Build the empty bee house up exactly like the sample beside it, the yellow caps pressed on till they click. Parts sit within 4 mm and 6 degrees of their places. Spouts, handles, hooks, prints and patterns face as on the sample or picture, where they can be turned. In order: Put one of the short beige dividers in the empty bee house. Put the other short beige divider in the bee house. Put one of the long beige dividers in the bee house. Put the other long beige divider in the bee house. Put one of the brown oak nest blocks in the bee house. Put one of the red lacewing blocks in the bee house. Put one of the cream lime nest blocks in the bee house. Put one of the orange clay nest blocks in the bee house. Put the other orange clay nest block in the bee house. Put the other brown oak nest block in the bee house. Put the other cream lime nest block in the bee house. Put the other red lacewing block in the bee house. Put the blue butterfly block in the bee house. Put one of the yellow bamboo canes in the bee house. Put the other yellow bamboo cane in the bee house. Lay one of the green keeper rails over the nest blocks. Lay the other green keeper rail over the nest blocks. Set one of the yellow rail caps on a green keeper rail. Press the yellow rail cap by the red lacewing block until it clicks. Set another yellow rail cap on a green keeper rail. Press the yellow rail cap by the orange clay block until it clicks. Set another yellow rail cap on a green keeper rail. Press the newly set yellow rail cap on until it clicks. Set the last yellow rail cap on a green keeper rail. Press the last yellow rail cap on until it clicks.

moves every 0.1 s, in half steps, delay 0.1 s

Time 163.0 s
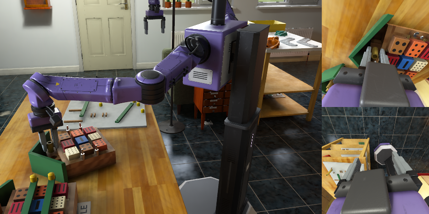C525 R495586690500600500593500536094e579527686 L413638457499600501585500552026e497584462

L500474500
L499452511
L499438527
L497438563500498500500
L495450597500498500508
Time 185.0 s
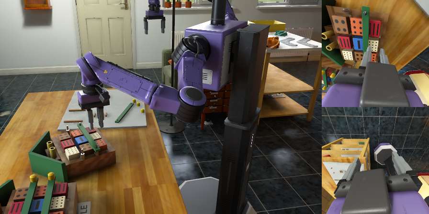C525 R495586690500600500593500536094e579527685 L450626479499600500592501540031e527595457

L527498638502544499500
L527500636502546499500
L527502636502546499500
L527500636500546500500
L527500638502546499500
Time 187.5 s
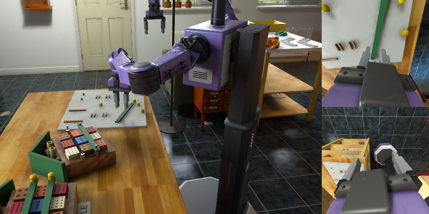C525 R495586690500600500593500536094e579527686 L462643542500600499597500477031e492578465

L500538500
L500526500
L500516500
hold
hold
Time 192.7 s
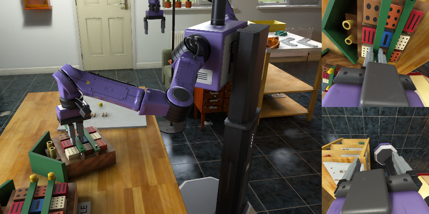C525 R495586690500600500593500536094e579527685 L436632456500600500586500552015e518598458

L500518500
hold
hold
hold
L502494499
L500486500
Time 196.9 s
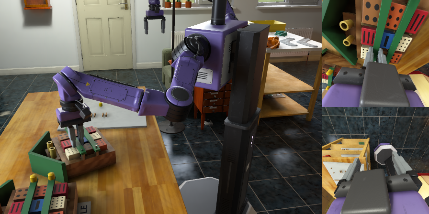C525 R495586690500600500593500536094e579527686 L437634456501600497585501552015e517597458

hold
L501504498497500497510
L501504498497500497508
hold
L500500500
L501492502498500499500
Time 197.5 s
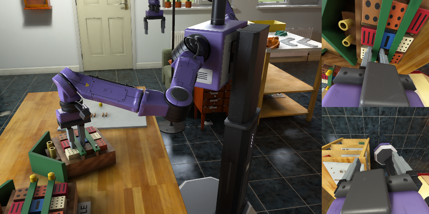C525 R495586690500600500593500536094e579527686 L437634455503600496585500552023e517597458

L501482502
L504470513
L510462535
L519460567e509484493
L528466598500498500500
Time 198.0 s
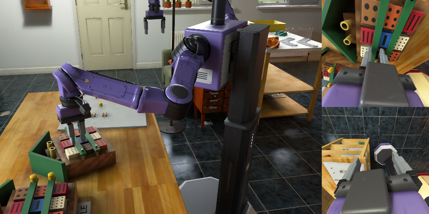C525 R495586690500600500593500536094e579527686 L437629459503600495585500552023e518594457

L534476619502498499508
L537486629502498499500
L538494633502498501500
L539498635502498501500e489486499
L539500636504496501500
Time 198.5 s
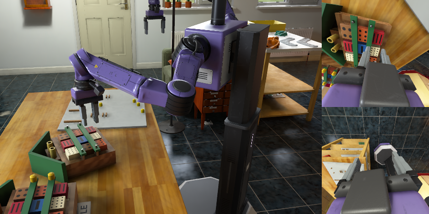C525 R495586690500600500593500536094e579527686 L444625484502600495585501553031e519590456

L539500636
L539500635504496499500
L539502635
L539500635504496501500
L539502636
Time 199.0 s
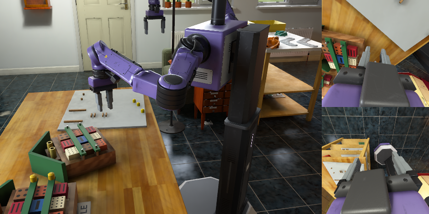C525 R495586690500600500593500536094e579527686 L452625512502600496583501555031e509584457

L539500636504496501500
L539502636
L539500635504496501500
L539500635
L539500635
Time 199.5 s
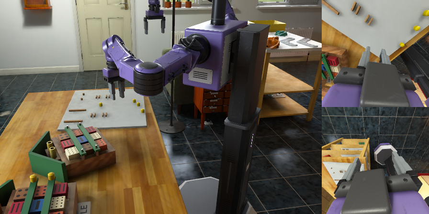C525 R495586690500600500593500536094e579527686 L460625541501600497582501557031e489574466

L539500635502498501500
L536502633
L535504627504498501500
L533508613504498501500
L528512596
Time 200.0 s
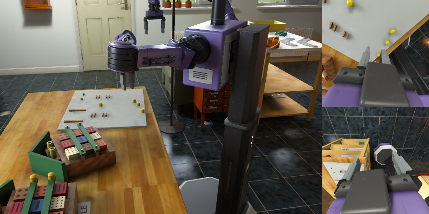C525 R495586690500600500593500536094e579527686 L468626568500600498581501559031e470563488

L520516571
L511518547e478500546
L505514524
L501508510
hold
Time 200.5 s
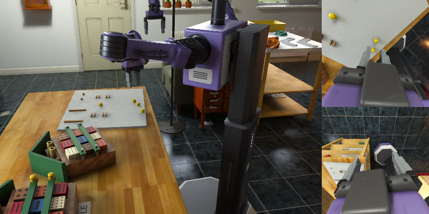C525 R495586690500600500593500536094e579527686 L471629580500600499581501559031e465561498

hold
hold
L500508500
L500520500
L500540500
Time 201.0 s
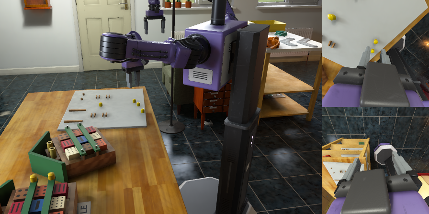C525 R495586690500600500593500536094e579527686 L471630581500600500581500559031e464562498

L500558500
L500570500
L500572500
L500564500e493532506
L502552499
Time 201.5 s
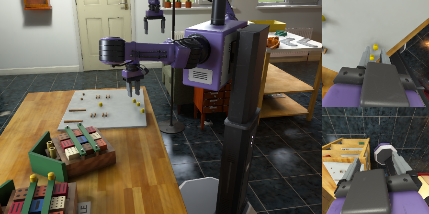C525 R495586690500600500593500536094e579527686 L471644581500600499581500559031e463567501

L502538499
L500524500
L500514500
hold
hold
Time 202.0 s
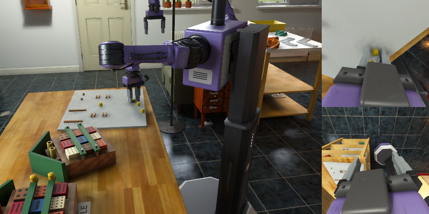C525 R495586690500600500593500536094e579527685 L471649581500600500581500559031e462569501

L500500500500498500469
hold
hold
hold
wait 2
L500490500
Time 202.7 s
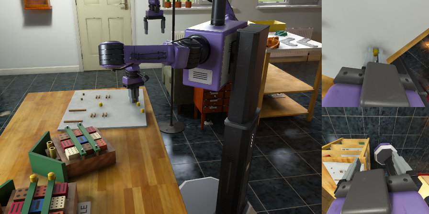C525 R495586690500600500593500536094e579527685 L471649581500600500580500560015e462569502

L500476500
L499450498
L498428492
L491408476500502500500e521470457
L481398456e532476437
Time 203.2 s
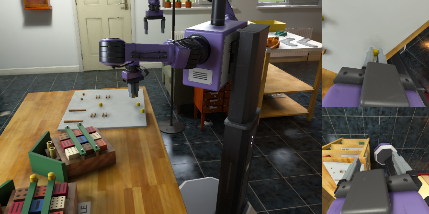C525 R495586690500600500593500536094e579527685 L471639580500600500580500560015e464565498

L469404430500502500500e545490418
L459420410500502500500e557506402
L453444393
L450462383498504499500
L446478378
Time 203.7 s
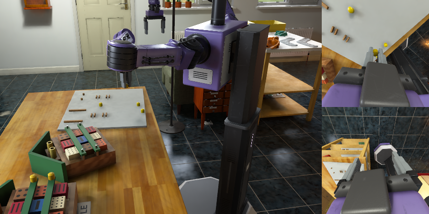C525 R495586690500600500593500536094e579527686 L463623561500600501581500558015e477567478

L446488376
L446496376498502501500
L445500374498504501500
L445502374
L445502374
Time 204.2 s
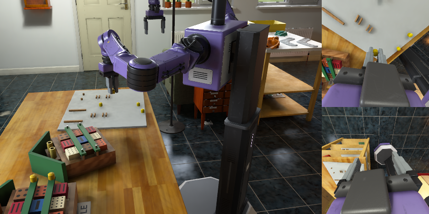C525 R495586690500600500593500536094e579527686 L451621535500600501583500556015e494577463

L445502374498502501500
L445502374498504501500
L443502373
L443502375
L446504378498502501500
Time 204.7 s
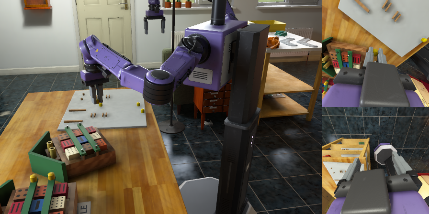C525 R495586690500600500593500536094e579527686 L439621509500600501584500554015e505584459

L451506387
L460510403
L467514422
L477518448
L487518468
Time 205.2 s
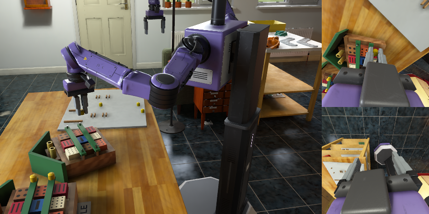C525 R495586690500600500593500536094e579527686 L431623490500600501584500554015e507586458

L494512485
L498506494
hold
hold
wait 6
L498508501500502500500
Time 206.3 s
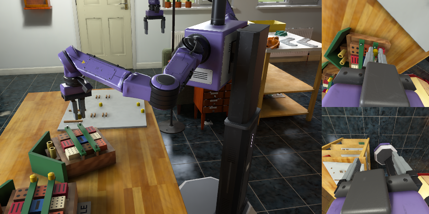C525 R495586690500600500593500536094e579527686 L430625488500600500584500554015e507587458

L498516501
L498522501498502499500
L501522502
L501522502
L500520500
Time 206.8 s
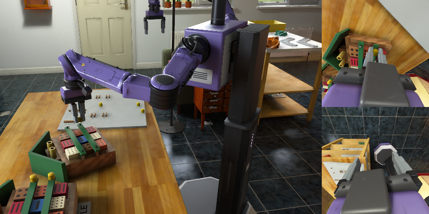C525 R495586690500600500593500536094e579527686 L430629488500600499585500553015e507587458

L500518500
L500514500
L500510500
hold
hold
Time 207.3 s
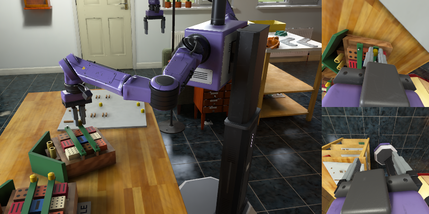C525 R495586690500600500593500536094e579527686 L430632488500600499585500553015e507587458

hold
L500502500500500500510
L500502500500500500508
hold
hold
L502496499
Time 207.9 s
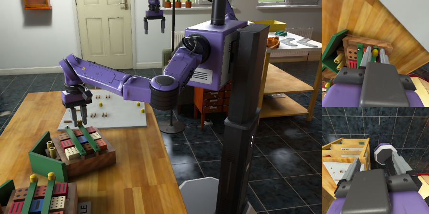C525 R495586690500600500593500536094e579527686 L430632488500600499585500553025e507587458

L502488499
L502478499
L500474500
L500474500
L500482500
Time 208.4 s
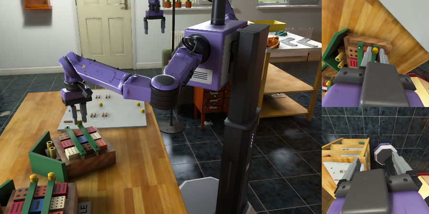C525 R495586690500600500593500536094e579527686 L430628488500600499585500553023e507587458

hold
hold
L499500498500500500477
hold
hold
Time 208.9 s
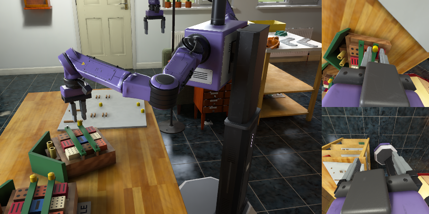C525 R495586690500600500593500536094e579527686 L430627488500600499585500553000e507586458

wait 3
L501504502
L501510502
L502518499
L502524499
L502530499
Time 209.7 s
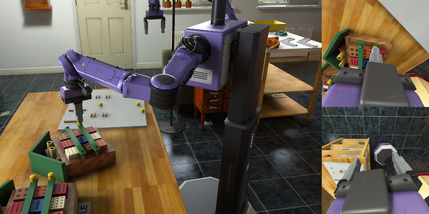C525 R495586690500600500593500536094e579527686 L430628488500600499585501553000e507587458

L501536498
L501538498501500498500
L501542498
hold
hold
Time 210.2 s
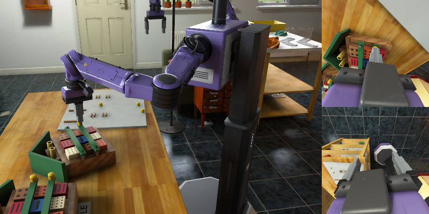C525 R496586691499600499593501536094e579527686 L430628488498600499585503552000e508587458

hold
L501530498
L500516500502500493532
L501494512
L503472532
L504452572500498500500
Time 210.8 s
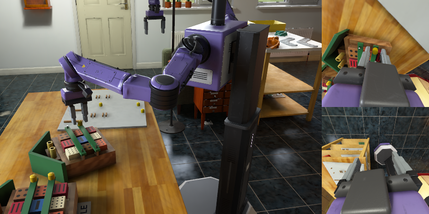C525 R494586690500600500593500536094e579527685 L430628490501600500585500553032e507586458

L506460609
L507480633
L503492641500496500500
L502498639502496499500
L505500640502496499500
